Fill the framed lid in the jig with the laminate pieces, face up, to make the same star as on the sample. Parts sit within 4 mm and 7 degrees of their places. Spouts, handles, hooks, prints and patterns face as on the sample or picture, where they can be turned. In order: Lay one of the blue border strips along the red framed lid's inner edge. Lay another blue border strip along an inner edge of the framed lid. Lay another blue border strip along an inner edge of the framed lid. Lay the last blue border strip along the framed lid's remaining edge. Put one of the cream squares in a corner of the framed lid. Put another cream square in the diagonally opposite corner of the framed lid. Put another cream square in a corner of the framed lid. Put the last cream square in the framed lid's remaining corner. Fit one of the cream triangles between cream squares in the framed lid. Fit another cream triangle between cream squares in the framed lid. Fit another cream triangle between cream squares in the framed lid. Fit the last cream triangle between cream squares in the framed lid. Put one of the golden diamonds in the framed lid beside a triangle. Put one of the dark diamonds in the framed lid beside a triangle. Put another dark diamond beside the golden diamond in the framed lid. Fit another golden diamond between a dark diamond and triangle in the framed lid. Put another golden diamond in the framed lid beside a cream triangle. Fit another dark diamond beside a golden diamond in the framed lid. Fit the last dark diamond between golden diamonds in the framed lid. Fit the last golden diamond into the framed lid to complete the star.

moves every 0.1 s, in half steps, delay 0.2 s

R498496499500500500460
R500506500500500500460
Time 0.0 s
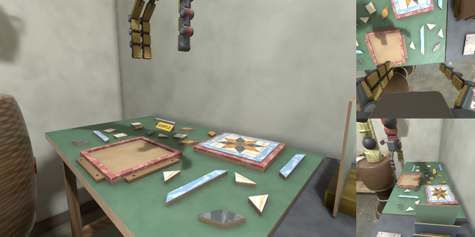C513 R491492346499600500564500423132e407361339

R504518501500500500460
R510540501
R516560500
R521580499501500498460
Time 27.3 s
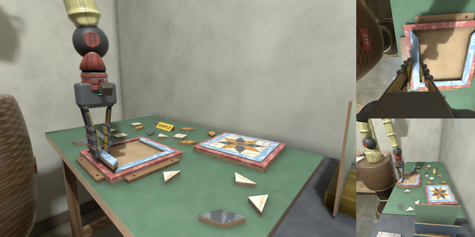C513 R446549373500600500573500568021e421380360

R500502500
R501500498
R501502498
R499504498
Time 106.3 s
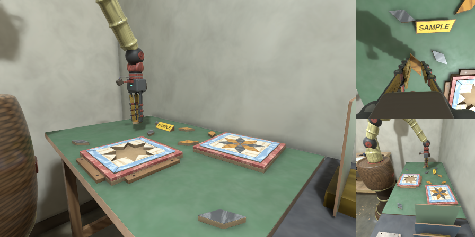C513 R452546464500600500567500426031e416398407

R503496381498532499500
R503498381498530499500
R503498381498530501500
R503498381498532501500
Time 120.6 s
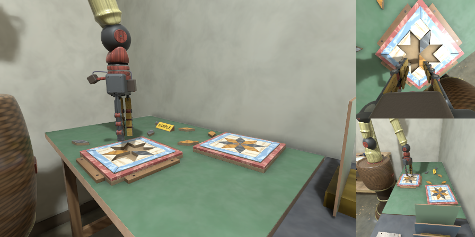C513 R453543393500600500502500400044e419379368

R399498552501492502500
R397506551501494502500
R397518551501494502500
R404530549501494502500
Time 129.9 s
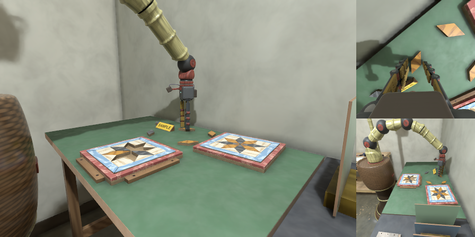C513 R509556466499600500519500402044e447425406

hold
hold
hold
hold
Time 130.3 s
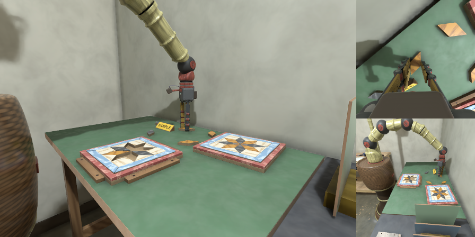C513 R509557466499600500519500402031e447425406

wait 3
R499490498
R499480498
R497466489500498500500
R488452474500494500500
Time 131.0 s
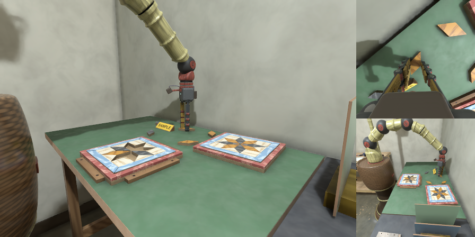C513 R509556466499600500519500402031e447425406

R478446451500490500500
R466452427500486500500
R456466408499482502500
R450480393498478501500
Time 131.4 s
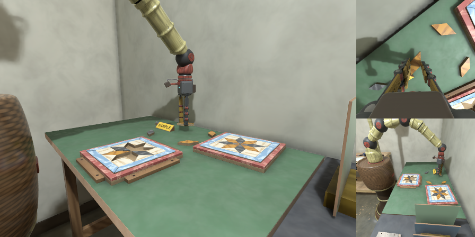C513 R506548461500600500523500403031e444415402

R446492384498476501500
R444498384498474501500
R445500382498474501500
R445500382498476501500
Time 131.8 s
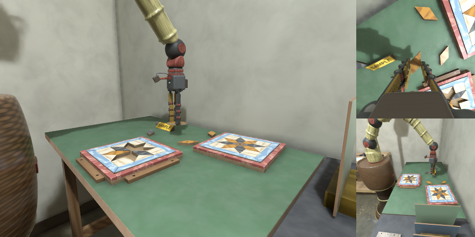C513 R496543439500600501538501407031e438400390

R445502382498476499500
R444508384498476499500
R447516390498478501500
R455520405498480501500
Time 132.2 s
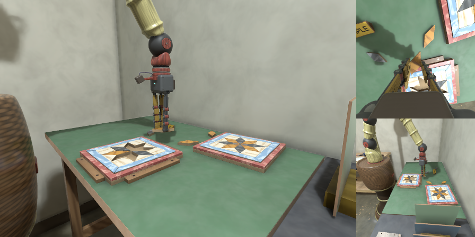C513 R485544418500600500552501415031e433390378

R465520429498484501500
R478516453498490499500
R486508474500494500500
hold
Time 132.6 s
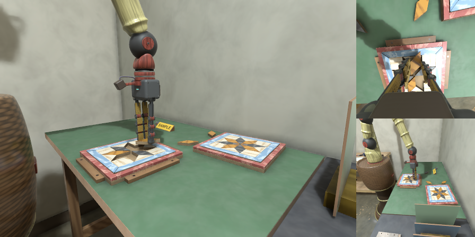C513 R473548394499600500566500425031e431386369

hold
hold
R499500498
R499504496500498500500
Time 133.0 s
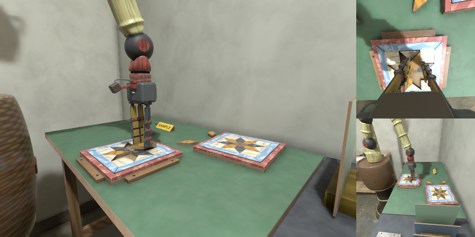C513 R472550391499600500568500427031e431386368

R499506498
R499506498
R498506499
R498506499
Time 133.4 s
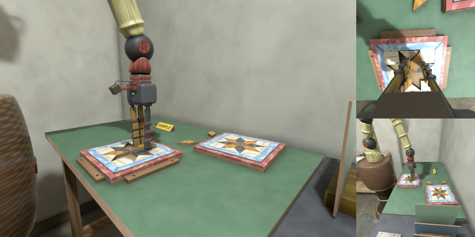C513 R472551391499600500569500428031e432387368

hold
R499500498
hold
hold
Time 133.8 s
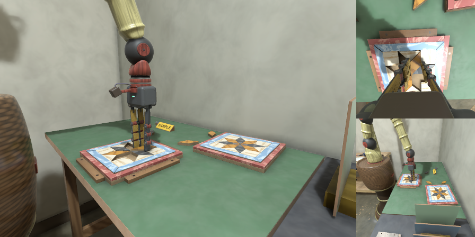C513 R472552391499600500569500428031e433388369

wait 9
R501498498500500500513
hold
hold
hold
R498498499
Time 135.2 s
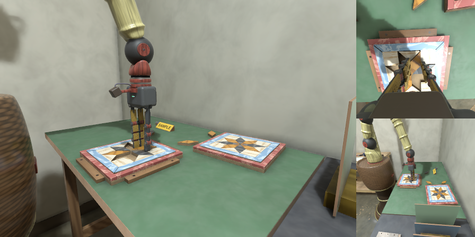C513 R472552391499600500569500428031e433389369

hold
R499496498
R499488498
R502480501
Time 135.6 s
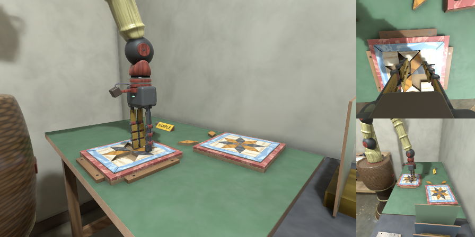C513 R472552391499600500569500428044e433388369

R512470509500498500500
R525464521500496500500
R544464539500494500500
R560472553500492500500
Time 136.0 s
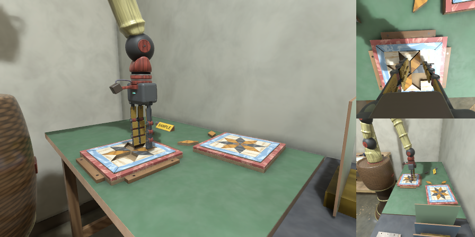C513 R473549392499600500569500428044e431387368

R572484565500490500500
R580492571500490500500
R582496572500490500500
R582496572502490499500
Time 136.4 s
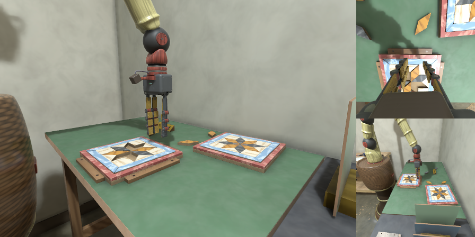C513 R485544403499600499573500432044e434388372

R582496572502488499500
R582496572502488499500
R582496572501490498500
R582496572501490498500
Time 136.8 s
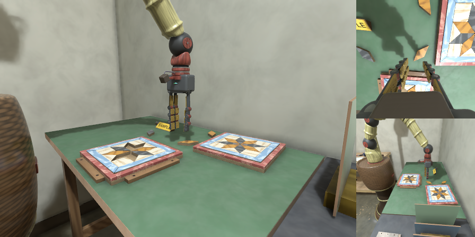C513 R504544419499600499579501438044e443398380

R582498572502490499500
R579502569503490497500
R571512560503490497500
R557524550501492498500
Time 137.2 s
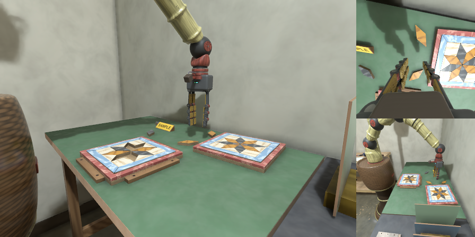C513 R522544435498600499583501445044e452411388

R538534535501494498500
R523536521
R509530506
R500520500
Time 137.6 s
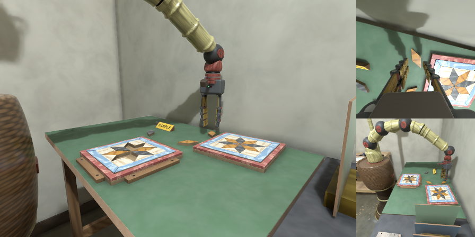C513 R535549446499600498587501450044e459428394

hold
hold
hold
R499498498
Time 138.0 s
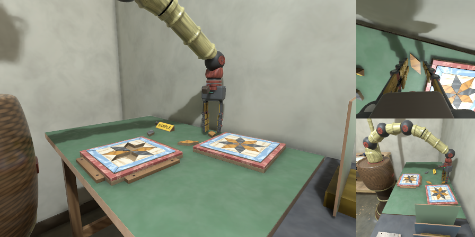C513 R537554447499600499587500450044e461433395

hold
R499498498500500500483
R499506498
R499512498
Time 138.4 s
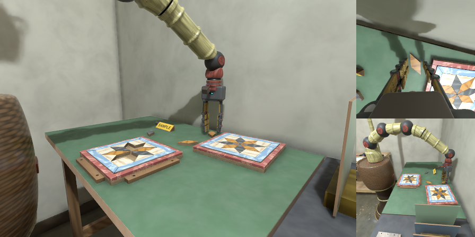C513 R537554447500600499587500450044e461433395

R497510497
R499500498
hold
hold
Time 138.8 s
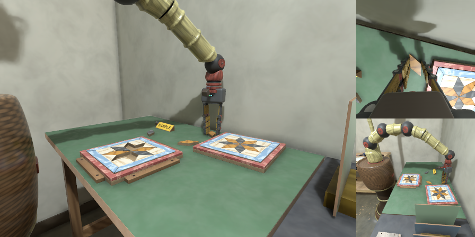C513 R537557447499600499587500450032e461435396

hold
hold
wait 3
R499492498
R499484498
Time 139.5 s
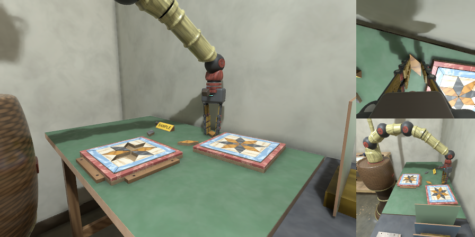C513 R537557447500600499587500450031e461435395

R495472497
R485458486502498501500
R472448474500494500500
R456446455500492500500
